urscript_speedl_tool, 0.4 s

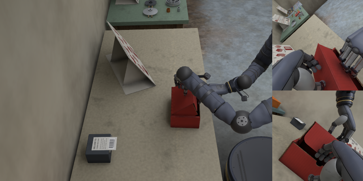R 275 1163 1101, -53 85 -3, -85 -53 -6, 46, tips 15 16 125, 21 78 126, 4 77 125, -12 79 121, -27 80 109. L 175 1085 1125, 0 100 0, -7 0 -100, 29, tips 15 -24 125, 21 -69 125, 4 -68 125, -13 -69 121, -27 -71 109. Base. Camera 1251, -5 69 72, 100 7 0

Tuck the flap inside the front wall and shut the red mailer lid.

speedl(in_tool([0.000, 0.000, 0.000, 0.00, 0.00, 0.00]), a=5) # right
rq_move(129) # right
set_thumb([0.000, 0.000, 0.000]) # right
set_index([0.000, 0.000, 0.000]) # right
set_middle([0.000, 0.000, 0.000]) # right
set_ring([0.000, -0.003, 0.002]) # right
set_little([0.000, 0.000, 0.000]) # right
speedl(in_tool([0.027, 0.000, 0.031, 0.00, 0.00, 0.00]), a=5) # left
rq_move(178) # left
set_thumb([0.000, 0.000, 0.000]) # left
set_index([0.000, 0.000, 0.000]) # left
set_middle([0.000, 0.000, 0.000]) # left
set_ring([0.000, 0.000, 0.000]) # left
set_little([0.000, 0.000, 0.000]) # left
set_base([0.000, 0.000, 0.000])
